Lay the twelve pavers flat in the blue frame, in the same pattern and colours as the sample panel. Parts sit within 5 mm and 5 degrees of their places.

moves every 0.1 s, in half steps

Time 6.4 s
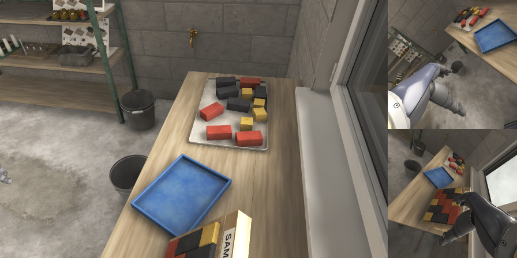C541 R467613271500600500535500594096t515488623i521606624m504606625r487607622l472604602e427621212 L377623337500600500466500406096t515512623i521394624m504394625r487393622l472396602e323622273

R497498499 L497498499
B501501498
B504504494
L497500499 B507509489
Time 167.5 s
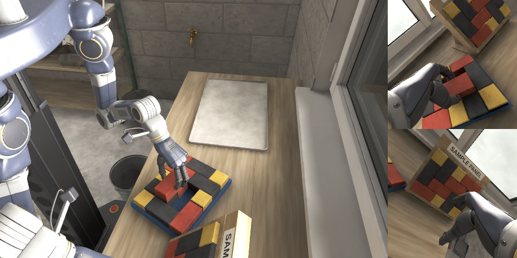C541 R451648301500600500598500479096t515488623i521606624m504606625r487607622l472604602e387657332 L473670384491599486419501559043t515481624i523424625m507423625r490457556l478458551e411659456

Lt500501500i500499500m500499500
Lt500502500i500498500m500498500
Lt500503500i500497500m500497500
L498502501t500504500i500496500m500497500
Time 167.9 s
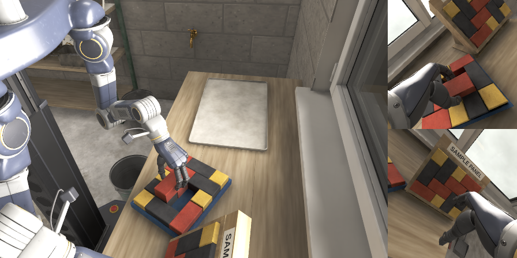C541 R451648301500600500598500479096t515488623i521606624m504606625r487607622l472604602e387657332 L473671384490599486420501559049t515485624i524421625m507420625r490457556l478458551e411659456

Lt500507500i500494500m500494500r500501502l500502504
Lt500504500i500497500m500497500r500502506l500501503
L499498503502500499500t500503500r500501504l501502506
L498498501505500496500
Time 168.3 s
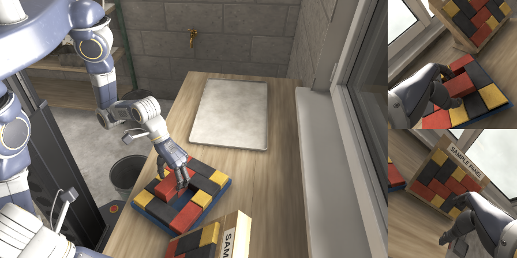C541 R451648301500600500598500479096t515488623i521606624m504606625r487607622l472604602e387657332 L473671384491599487420500559058t515490624i524417625m507417625r490459561l478460555e411659456

L497496499509500494500r500502504l500500503
L497496497512500493500t501500500l500500502
L497496499513500490500t500499500
L497496499511500491500r500500502l501500501
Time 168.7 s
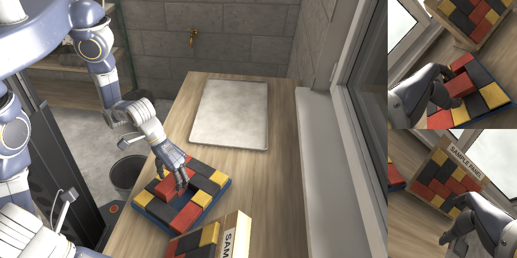C541 R451648301500600500598500479096t515488623i521606624m504606625r487607622l472604602e387657332 L473670384497600496419500559058t515490624i524417625m507417625r490461564l478461558e416659457

L497494499510500492500l501500501
L497496499507500495500r500499501
Lr500499501
Ll500500501
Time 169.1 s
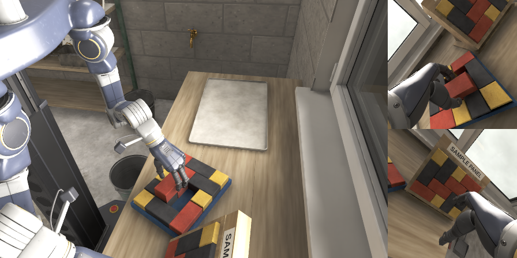C541 R451648301500600500598500479096t515488623i521606624m504606625r487607622l472604602e387657332 L473670384500600500419500559057t515489625i524417625m507417625r490460566l479461560e420659457

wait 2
L498502501t501491500i500504500m499504500r500500499l500500499
L500504500500502500500t500497500i500503500m499503500r501500500l500501500
Lt500490500i500511500m500511500r501500500
Lt500498500i500503500m500503500r500500501
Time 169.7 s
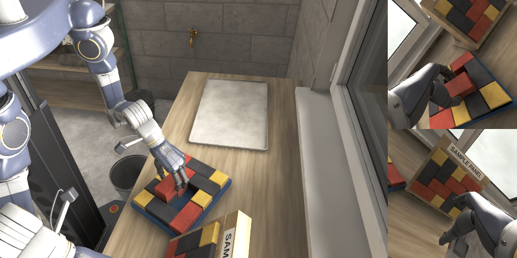C541 R451648301500600500598500479096t515488623i521606624m504606625r487607622l472604602e387657332 L473670383500600500420500560049t515485625i524421626m506421625r491460566l478461560e420659457

Lt501484497i499506499m500506498r499500498l501499499
Lt502469491i499512497m499511496r499500497l501500497
Lt504457485i498519496m499518494
Lt504460486i498520496r500500497l501500497
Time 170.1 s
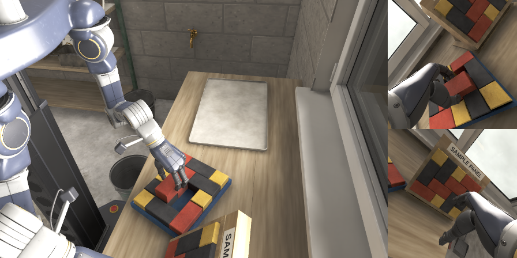C541 R451648301500600500598500479096t515488623i521606624m504606625r487607622l472604602e387657332 L473670383500600500420500560043t516480624i523422625m506422625r490460563l479461557e420659457

Lt504458484i498524494m500523493r500500497
Ll501499497
Lr500500497
Ll500500498
Lr500499497l500500498
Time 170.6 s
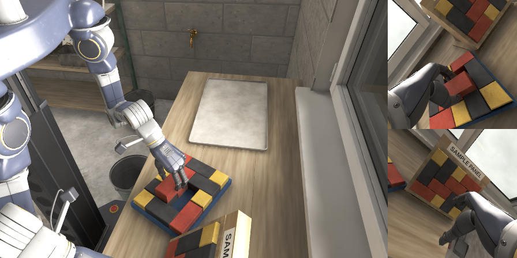C541 R451648301500600500598500479096t515488623i521606624m504606625r487607622l472604602e387657332 L473670383500600500420500560043t516481624i524423625m507423625r490460560l479460554e420659457

L498492501
L502488499
L515486490r500499498l500499499e551496503
L529488482
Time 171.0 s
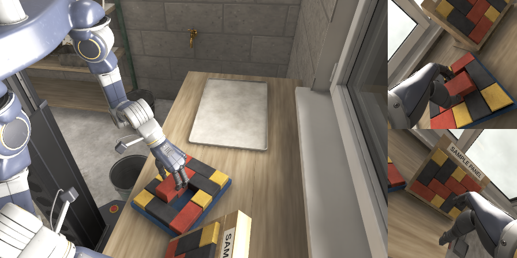C541 R451648301500600500598500479096t515488623i521606624m504606625r487607622l472604602e387657332 L475669382500600500420500560043t516481624i524423625m507423625r490459557l479460552e425659457

L537492479
L533498476r499499499l500499499
L523502482
L512500493497498499500
